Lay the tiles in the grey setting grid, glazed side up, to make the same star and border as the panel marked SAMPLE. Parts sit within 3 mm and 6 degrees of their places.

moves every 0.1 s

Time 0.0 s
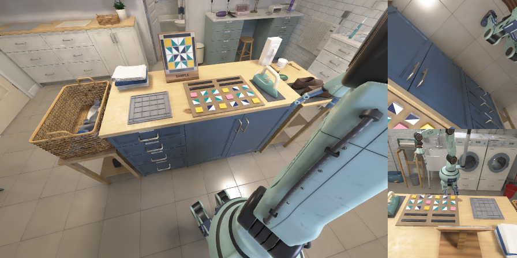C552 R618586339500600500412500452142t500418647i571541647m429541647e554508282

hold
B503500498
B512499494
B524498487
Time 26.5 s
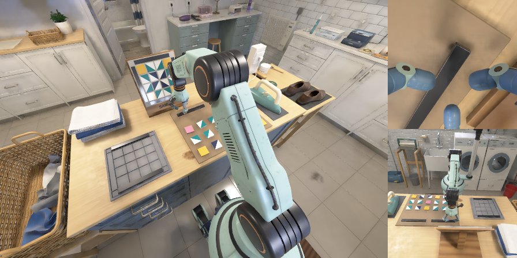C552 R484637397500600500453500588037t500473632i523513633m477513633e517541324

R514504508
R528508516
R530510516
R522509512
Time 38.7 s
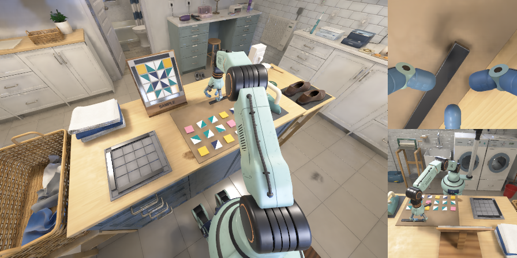C552 R536637425500600500453500588037t500473632i523514633m477513632e540556340

hold
R507502504
R521506511
R528509515
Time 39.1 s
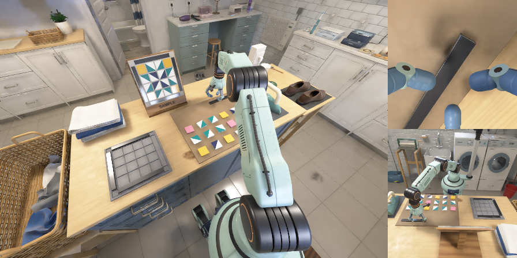C552 R540638427500600500453500588037t500473632i523514633m477513632e543559342

R525510514
R518509509
R511509506
R506509503
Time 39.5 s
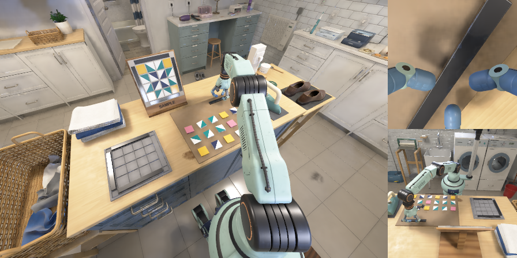C552 R548642432500600500452500588037t500473632i523514633m477513632e547568346

R502510501
R500508500
R499505500
R500502500
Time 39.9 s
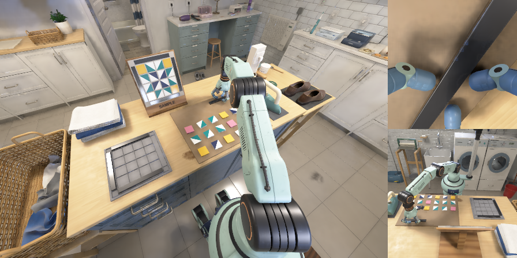C552 R549645432500600500453500588037t500473632i523514633m477513632e547570346

R500501500
hold
hold
Rt500512500i490493500m510494500
hold
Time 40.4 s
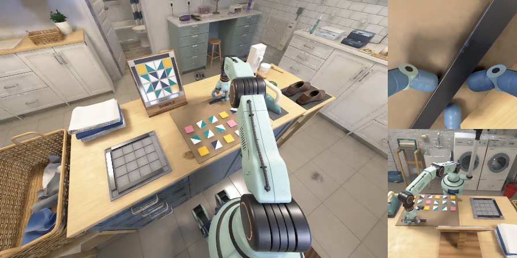C552 R549646432500600500452500588033t500475633i521513633m479513633e547570346

Rt500511500i489493500m510494500
Rt500499498i499498497m500499498
Rt500501495i497496494m502496495
Rt500504494i495494492m505494493
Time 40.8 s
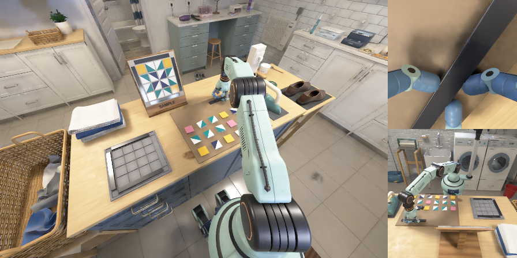C552 R549646432500600500453500588023t500478632i515510632m485510631e547570346

Ri494495494m506495495
Rt500507498i494495497m506495497
Rt500507498
hold
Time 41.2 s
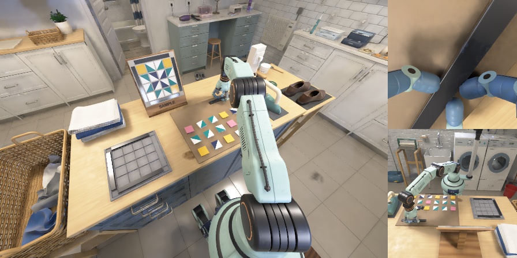C552 R549646432500600500452500588019t500478632i512510630m488510631e547570346

Ri496495497m504495497
R500495500
R500487500
R493478493500504500500
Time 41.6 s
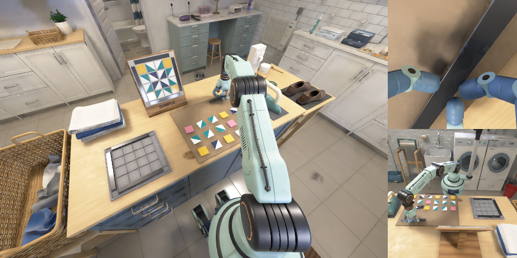C553 R549642431500600500453500588018t500478633i511510630m489510630e547569346

R482470481500509500500
R471470468500514500500
R463479459499518500500
R459489456499520500500
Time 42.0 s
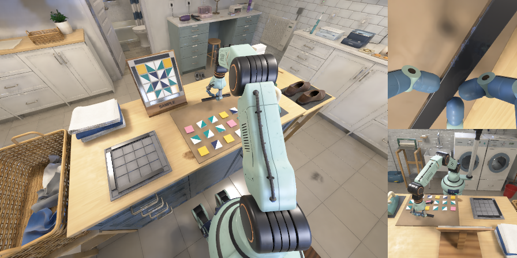C552 R535632417500600501475499597018t500478633i510510630m489510630e541547335

R458495455499521500500
R458498454499521500500
R458499454499521500500
R457500453499522500500
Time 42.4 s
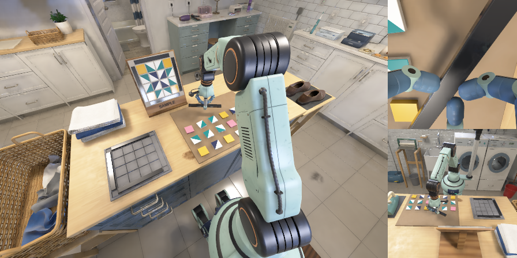C552 R516631396500600501508499600018t500478633i510510630m489510630e532532321

R457500454499521500500
R457499454499521501500
R456499453500522501500
R458500454500521500500
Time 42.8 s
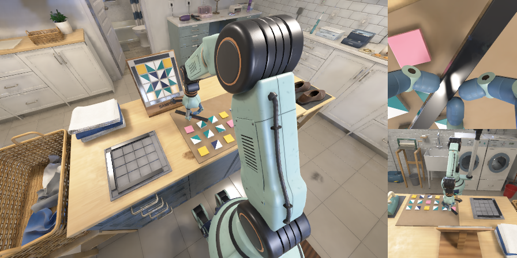C552 R499631378500600501536499593018t500478633i510510630m489510630e526524309

R458500454499521500500
R458499455499521501500
R457499454499521501500
R457501454499521501500
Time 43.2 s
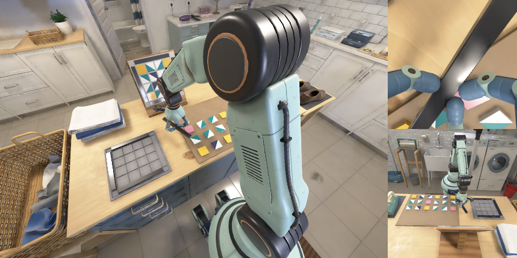C552 R478631355501600501566499575018t500478633i510510630m489510630e521519300

R457503454499522501500
R459508456499521501500
R462514459500519501500
R470517468499515500500
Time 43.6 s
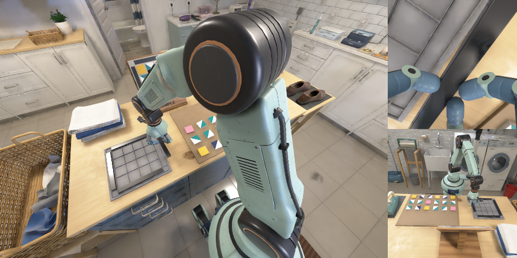C552 R462635339500600501584499554018t500478633i510510630m489510630e515519294

R483516482499508500500
R493512493500503501500
hold
hold
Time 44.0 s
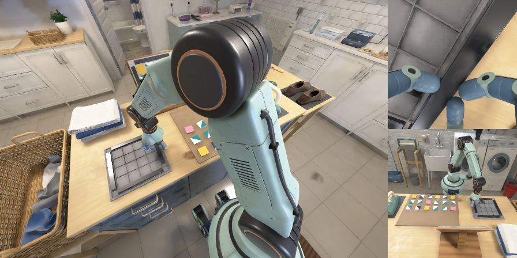C552 R458640334500600501588500547018t500478633i510510630m489510630e511521295

hold
R500507501499500500500
R501513501
R501512500
